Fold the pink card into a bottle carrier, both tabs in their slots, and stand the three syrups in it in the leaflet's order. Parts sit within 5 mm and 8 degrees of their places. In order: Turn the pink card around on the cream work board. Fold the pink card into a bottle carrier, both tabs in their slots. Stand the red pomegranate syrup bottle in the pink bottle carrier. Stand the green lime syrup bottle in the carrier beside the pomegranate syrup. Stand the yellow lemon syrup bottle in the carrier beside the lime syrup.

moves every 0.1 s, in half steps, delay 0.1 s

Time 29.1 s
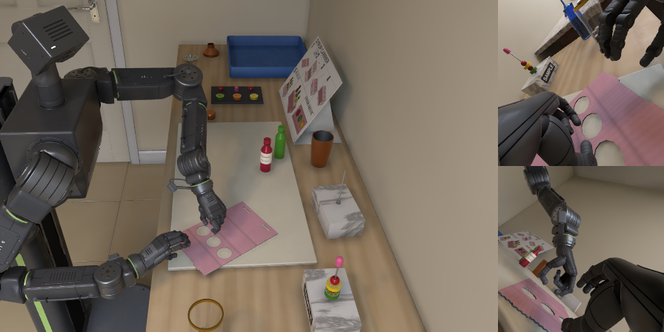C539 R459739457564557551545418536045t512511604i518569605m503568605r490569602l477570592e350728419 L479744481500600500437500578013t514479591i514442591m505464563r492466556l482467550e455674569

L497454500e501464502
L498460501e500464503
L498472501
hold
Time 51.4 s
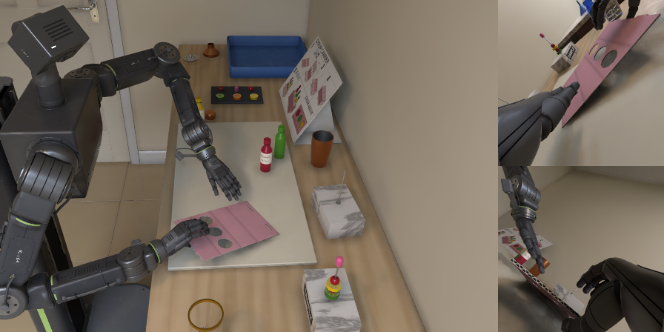C539 R472739469566557549546418534045t512511604i518569605m503568605r490569602l477570592e365735413 L482748524512599494435512575024t547413562i523380581m504371586r485379582l467398574e432672604

L509554505l500498498
L505552503
L501548502
L498546501l500500499
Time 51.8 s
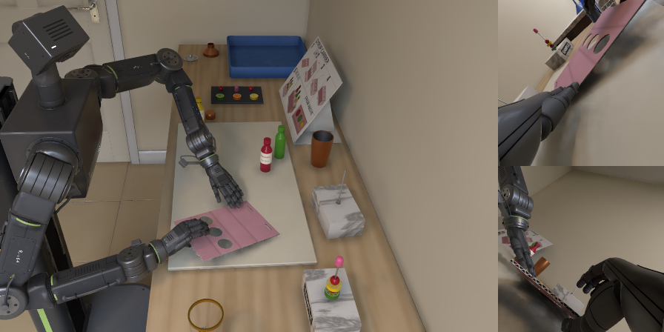C539 R472739469566557549546418534045t512511604i518569605m503568605r490569602l477570592e365734413 L484756525511599494437512577025t547413562i523379581m504371585r485379582l467397573e433676602

L498544501l500500499
R501498502 L498540501
R512486511498506501500e509508511 L497534500i499501502m500503504
R522468521498512504500e504524563 L499528498i499505506
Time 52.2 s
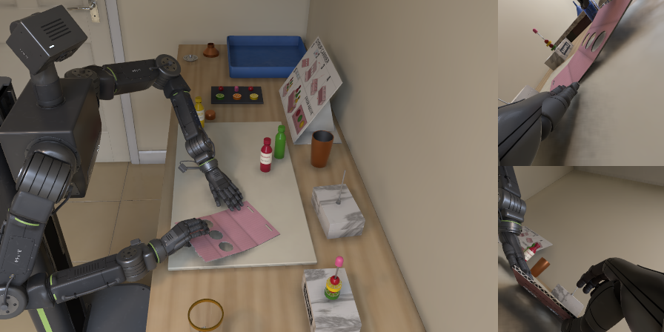C539 R472739469566557549546418534046t512510604i518569605m503568605r490569602l477570592e365735413 L484761525514599491438516576029t547413562i523375575m503366578r485375578l467397572e432682602

R534442526498516504500e509536613 Li500506509m501506508r501503504
R542422530498518504500e520542640 Li500508510m501507510r501505506
R549412530497516505500t501502501e545538636 Lm501508511r501505507
R556410532498516507500e570532619 Li500507509m501510512r501507509
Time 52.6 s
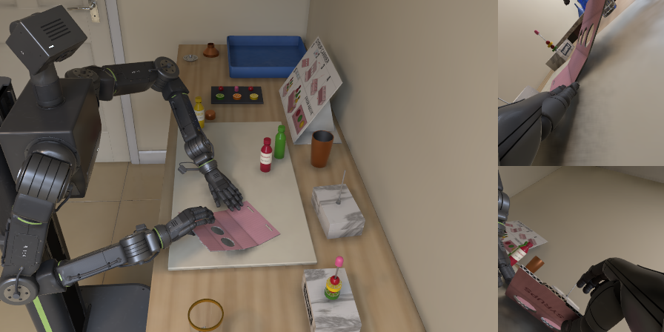C539 R476730474568559543549419532048t512508604i518569605m503568605r490569602l477570592e366739426 L484761526516598490438518576030t547413562i522374574m503365577r485374576l467397571e430684602

R564416535498514507500e590526599 Li500507509m501511513r501508509
R569422542499514506500t501505500e604520581 Li500508511m501512514r501507508
R577434548498512504500e614514568 Li500509511m501512515r501507509
R581442553498512504500t500505499e618506554 Li500509511m501513515r501507508
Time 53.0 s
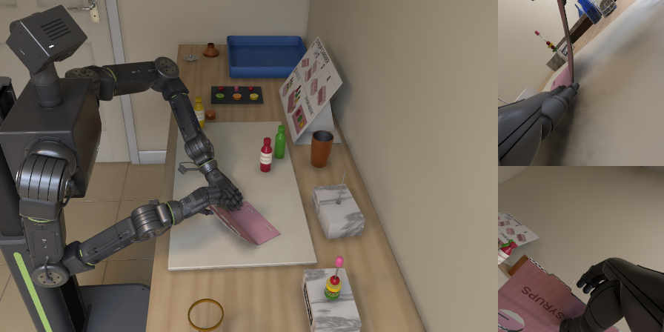C539 R486717480569562537554421529047t513509605i518569605m503568605r490569602l477570592e379744443 L484761525516598490438518576029t546412562i523375575m503366578r485375577l467397571e430684602

R583456556497510503500e614500537 Li500511513m501514516r502509510
R583470556e610496519 L499522498i500511513m501515516
R582484555498504501500e604492501 Li500512513m501515516r501509509
R581492553e598488491 Li499512513m501516516r501509509
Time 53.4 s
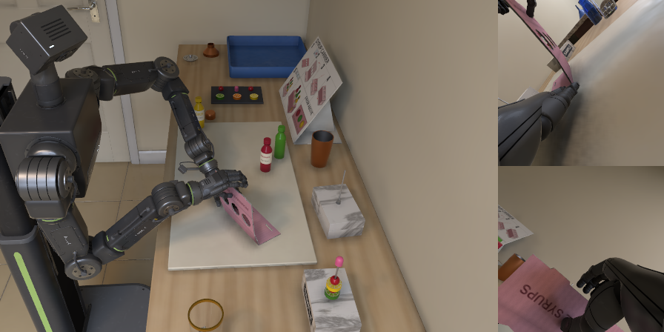C539 R499711488570563533557423527045t513511604i518569605m503568605r490569602l477570592e397744450 L484761525517598489438519576028t546412562i523377578m504368581r485377581l467397571e430684603

R578498553t499503500e594484483 Lm501516516r501508508
R577504551498500501500e589480483 Li499512512m501517516r501509508
R572512548t499502500e579480483 Lm501517516r501508506
R565522543e566480486 Li499512512m501517517r501507506
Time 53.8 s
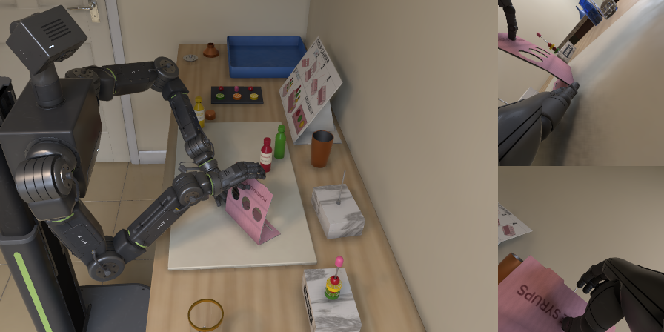C539 R511710497570564532558423527044t513512604i518569605m503568605r490569602l477570592e412742448 L485760525518598489438520576026t546412562i523378580m504369583r485378582l467397571e430685603

R560532539t500501500e552484489 Li499513512r501506505
R553540537e545484489 Lm500518517r501507505
R549548532500500503500t500499500e540486489 Li499514513r501506505
R543552527499500506500e537486488 Li498515514r501505505
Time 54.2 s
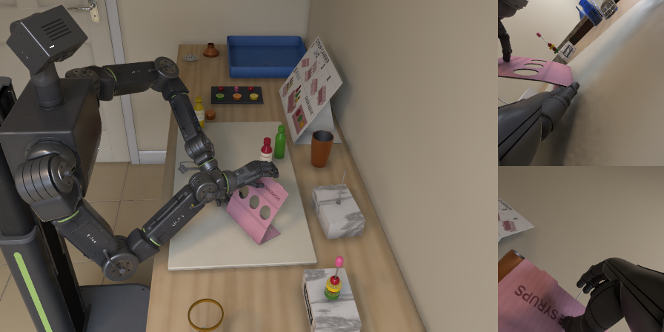C539 R520715503569564532558424528043t512513604i518569605m503568605r490569602l477570592e421739446 L485760525517598488438520576027t546413562i523378579m504368582r485378581l467397571e430685603

R536552522496500508500e533486487 Lm500520518r500506506
R528546516496500508500t500497501e529486485 Li499516514m500521519r500503503
R519534511t500495501e521490488 Lr500504504
Rt500494501 Li500517515m500522520
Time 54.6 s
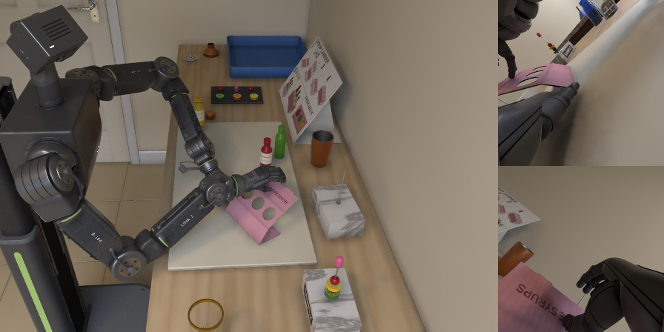C539 R525723507567567531561426529041t513515604i518569605m503568605r490569602l477570592e427737444 L485761525517598488438520576027t546413562i522378579m504368582r486378580l467397571e430684603

Rt499493500 Lm500523520r500503504
Lr500507508
Rt499493500 Li500518515m500524520r500504505
Rt500493500 Lr500505506
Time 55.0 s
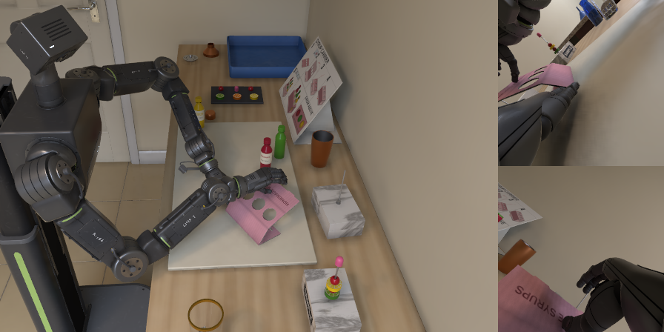C539 R526724507566568531562427529043t513513605i518569605m503568605r490569602l477570592e428737443 L485760525517598488438520576026t546413562i522378580m504369583r485378581l467397571e430684603

Rt500493500 Li500518515m500525521r500506507
Lm500526521
Rt500493500 Li500518515r500507508
R497504497498496501500 Lm500526521r500507507
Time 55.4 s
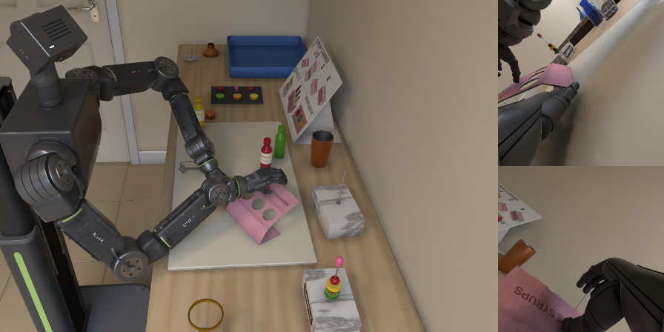C539 R526724507566568531562427529045t513511605i518569605m503568605r490569602l477570592e428736443 L485760525517598488438520576026t546413562i522379581m504369584r485379582l467397571e430685603

R488508492498486504500 Lm500527521
R476516483497474505500 Li500518515r500506506
R466522476498468504500
R463532473500470500500 Lm499527521
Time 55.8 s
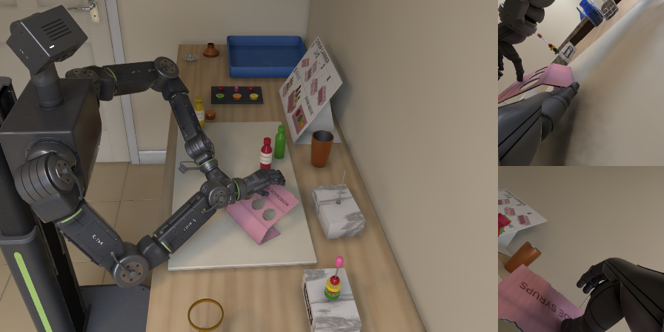C539 R524725506563569535560428534047t513509605i518569605m503568605r490569602l477570592e430736438 L485760525518598488439521576025t546413562i522380581m504370584r485379583l467397571e430685603

R472540478505478493500 Lm499528521
R490546490510488487500t500496500
R512542508513494484500t500501500 Lr500505505
R526536520515498483500t500504500i500496500m500495500r500496500l500497500 Lr500504504
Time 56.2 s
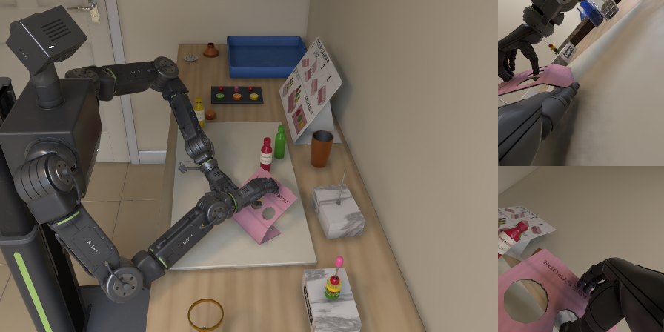C539 R520731503561566544553425539051t512505605i518569605m503570605r490569602l477570592e429735426 L485760525518598488438521576024t546413562i522380582m503371585r485380584l467397571e430685603

R533530528513498484500t500505500i500495500r500495500l500496500
R530524525510500487500t500505500i500495500m500495500r500495500 Li501517514
R521518517505500491500t500505500i500495500m500501500r500495500l500496500
R511512507t500505500i500495500r500495500 Lr500503503
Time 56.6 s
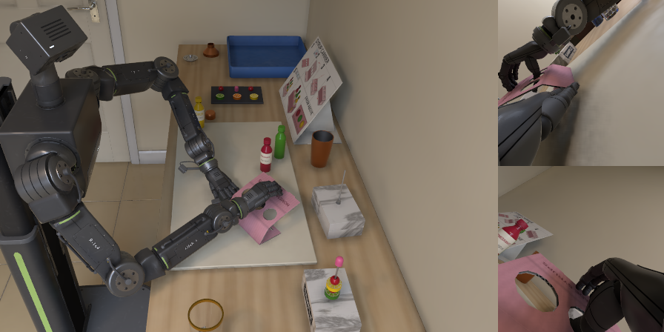C539 R524735507566557548546418534041t513510605i518564605m503565605r490564602l477566592e428736431 L485760525518598488438521576024t546413562i522380582m504371585r485380583l467397571e430685603

R504510502t500505500i500501500r500495500l500496500
R502508499t500505500i500501500r500495500l500497500 Li501516513
Rt500505500r500495500l500496500 Lm500528521r500502503
R499506498t500505500r500499500l500496500
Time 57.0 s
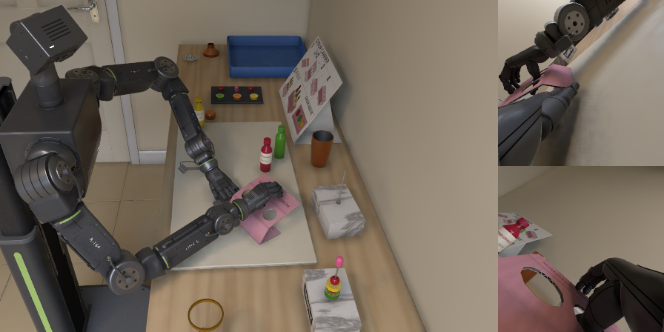C539 R525736507567556549545417533037t513516605i518563605m503567605r490560603l477562592e428736433 L485760525518598488438521576025t546413562i522380582m504371585r485379583l467397571e430685603

R499508498t500505500l500496500 Lr500502502
R499508498501500502500t500505500l500495500 Li501516513r500502502
R499508498t500505500l500495500
R499508498t500505500r500498499l500494500
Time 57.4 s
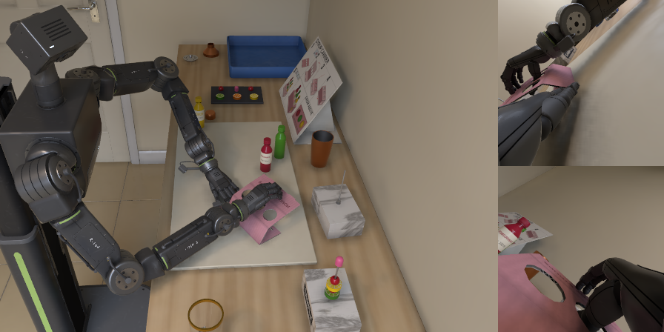C539 R525737507567556549545417533031t513522605i518564606m503567605r489561603l477557592e428737433 L485760525518598488438521576024t546413562i522380582m504371585r485379584l467397571e430685603

R499508498t500504500l500494500
R499508498497500503500t500504500l500494500 Lr500501501
R500508497493500511500t500504500r500499499l500494500 Li501515513r500501500
R500508497487500518500t500504500l500499500 Lr500501500
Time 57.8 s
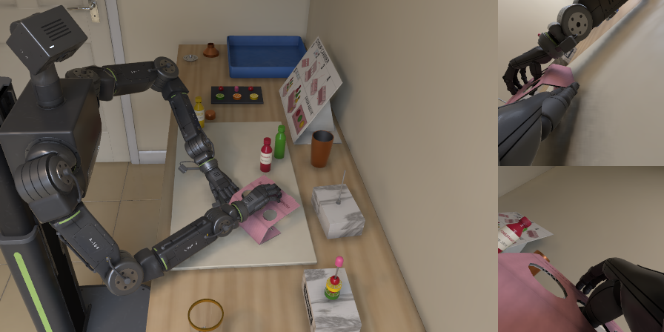C539 R524738507567557549546418534026t513527605i518564606m503567605r489561602l477550592e427737432 L485760525518598488438521576024t546413562i522380582m504371585r485379584l467397571e430685603

R502508499481500528500t500504500l500500499 Lr500501500
R502510499477500532500t500503499i500497500m500499500l500509499 Li501515513r500501499
R503508500475500536500t500506497i500494499m500498499l500511499 Lr500500498
R502508499474500534500t500508497i500493499m500497500l500509500 Lr500499497
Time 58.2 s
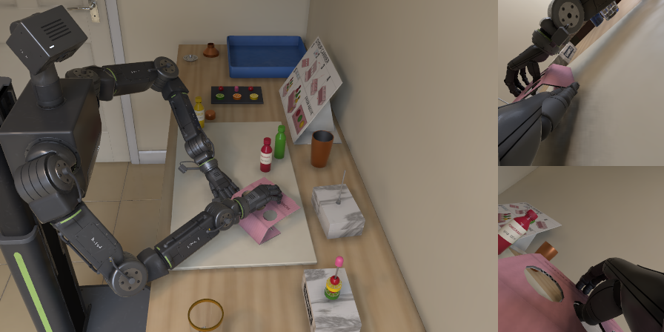C539 R524740507558570542556428541024t513529605i518565606m503567605r489562602l477554592e431735430 L485760525518598488438521576025t546413562i523380582m504371585r485379583l467397571e430685603

R500506500475500533500t500509497i500492499 Lr500499496
R500504500478500530500t501509498m500497500r500498500 Lr500498495
R500504500482500525500t501510497i499492498l500499500 Li501515513r499498495
R500502500485500523500t502511496i499491498m500496499 Lr500499499
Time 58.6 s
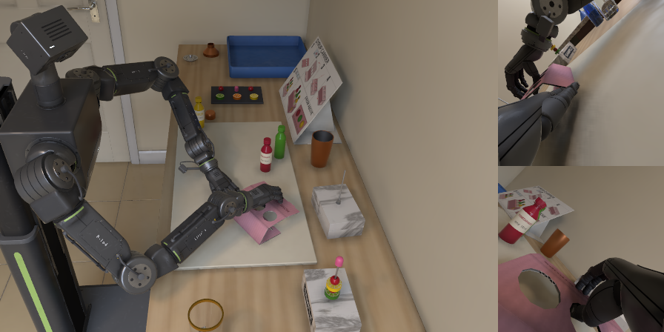C539 R524741506545583533567444549022t513530604i518564606m503566605r489562602l477561592e437730428 L485760525517598488438521576025t546413562i523380582m504370585r485378580l467397571e430685603

R500500500488500517500t502513496r500497500 Lr500501502
R500500500492500512500t502513496i500491499m500496499 Lr500503505
Rt502513496i500490499m500496499 Lr500502503
R500498500497500505500t502514495m500496499r501496499 Li500515512
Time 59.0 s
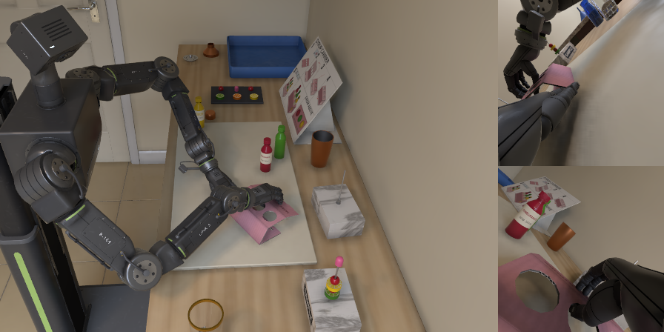C539 R523742506538588528571453552019t513531603i518562605m503564605r489561602l477560592e440728428 L485760525517598488438521576025t546413562i523380582m504370585r485379581l467397571e430684603

Rt502515495i500490498 Lr500499500
Lr500500501
Rt502516494i499489497m500496499r500496499 Li500515513m499529521r500500501
Lr501500500
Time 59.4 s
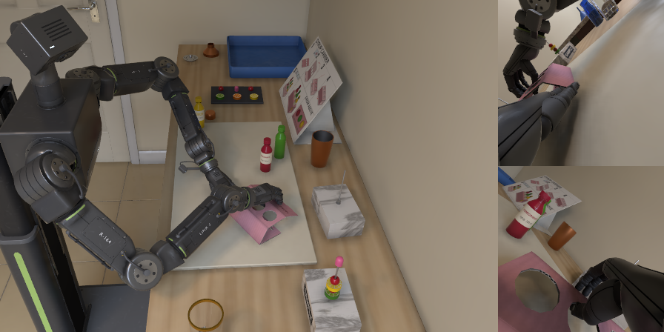C539 R523742506537589527571454553016t513534603i518561605m503563604r490560602l477560592e441727428 L485760525517598488438521576025t546413562i523380581m504370584r485378582l467397571e430685603

Rt502516493i499488497r500496499 Li500516513r501503503
Rt503516493i500488497m500497499r500496499 Li500515513
Ri500487497m500496499r500495499 Lr500500499
Rt503515494i500487497 Li500515513
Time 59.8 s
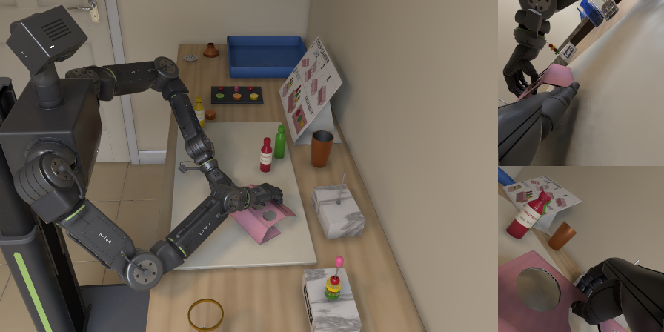C539 R523741506537589527571454553011t513537601i517560605m503561604r490559601l477560592e441727428 L485760525518598488438521576024t546413562i522380582m503371585r485379583l467397571e430685603

Rt502515494i499487497r500495499 Lr500499498
Rt502515493i499487496m500497499r500495499l500499500 Lm500528521r500499498
Rt502515493i499486496m501496499r500495499l500498500 Li501514513r500499497
Rt503515493i500486496r500495499 Lr500499497
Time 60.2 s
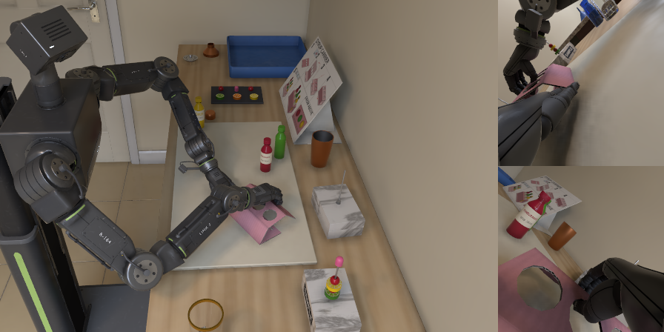C539 R523741506537589527571454553004t513541600i517556604m503558603r489556601l477559592e441727428 L485760525518598488438521576024t546413562i522380582m503371585r485379583l467397571e430685603

Ri500487496m500498500r501495499 Lr500499497
Rt503515493i500487496m500498500r501495499l500498500 Li501514513r500500497
Rt503516492i500486495m500497500 Li500515513r500499496
Rt503517491i500485495m500497499r500495499l500498500 Lr500501498
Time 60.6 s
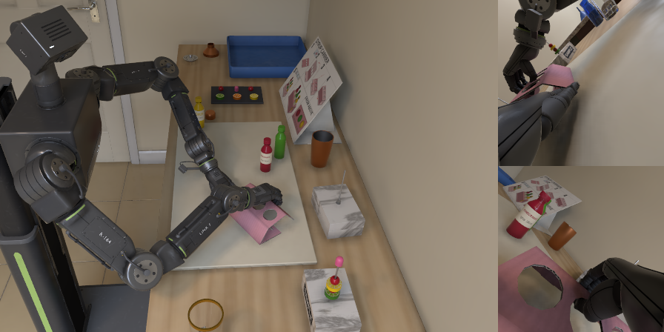C539 R523742506537589527571454553001t513542600i517554604m504556603r490554601l477557592e441727428 L485760525517598488438521576025t546413562i523379581m503370585r485378582l467397571e430685603

Rt503518490i499485494m500496499r500494498 Lr500500499
Rt503519490i499485494 Li501514512r500498500
hold
Lr500500502
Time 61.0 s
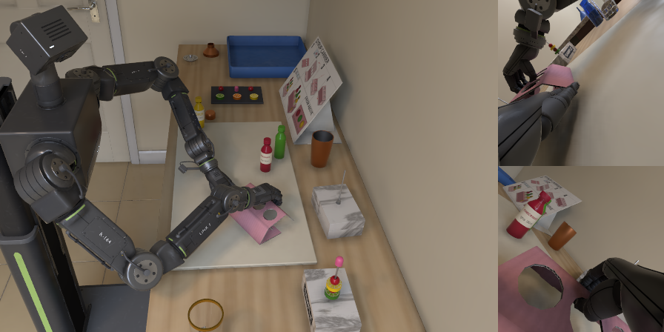C539 R523742506537589527571454553000t513542600i518553604m504554603r490554601l477556592e441727428 L485760525517598488438521576025t546413562i522379581m503370584r485377579l467397571e430685603

Lm501529521r500502503
R500500500497500505500m500497498
R495502497490500513500t504518490 Li501515512
R490502490482500522500m500496498
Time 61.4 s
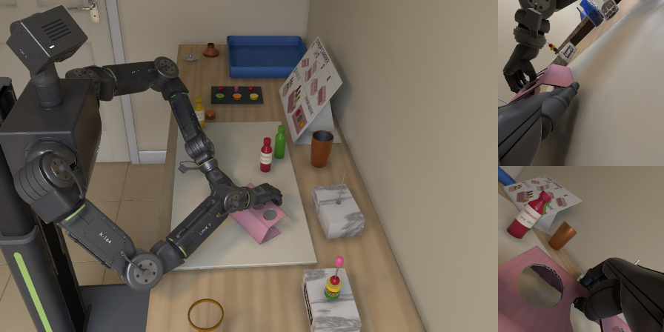C539 R523742506536589527572455553000t513542601i518553604m504554603r490554601l477556592e441727428 L485760525517598488438521576025t546413562i523379581m504370584r485378581l467397571e430685603

R483504485477500532500i499484494l500499500 Lr500503503
R478504482472500538500t503518491 Li500515513
R474506480470498539500t503517491 Li500516513r500502502
R474504480470498539500m500495498r500494498 Lm500528521r500499499
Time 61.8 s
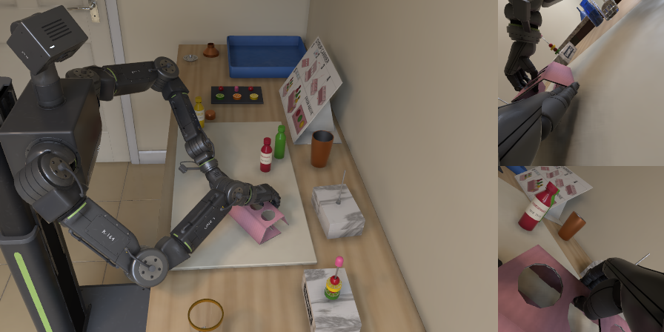C539 R520742503522596516577473558000t514543601i518553604m504555603r490554601l477555592e445724428 L485760525518598488438521576024t546413562i523380581m504371585r485379582l467397571e430685603

R477504480470498537500t503517491i499483493m500494498l500499500e536464510 Li499516513r500500499
R480502485477498532500e535462505 Lr500500499
R487502490483500521500 Li499515513
R493500495492500512500
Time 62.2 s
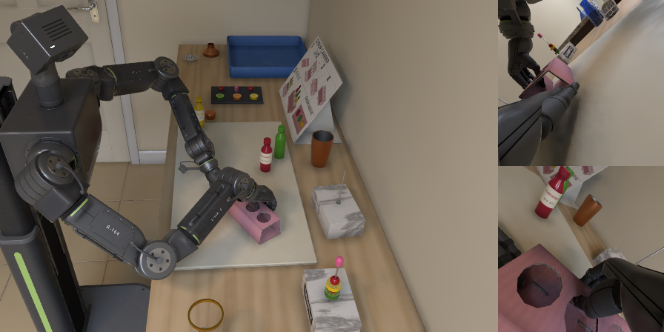C539 R516743500503600502579496561000t514543601i519553604m503554603r489554601l477554592e450719429 L485760525517598488438521576024t546413562i523380581m504371585r485378581l467397571e430685603

Li499515514r500500501
Lm500527521
hold
Li499515513
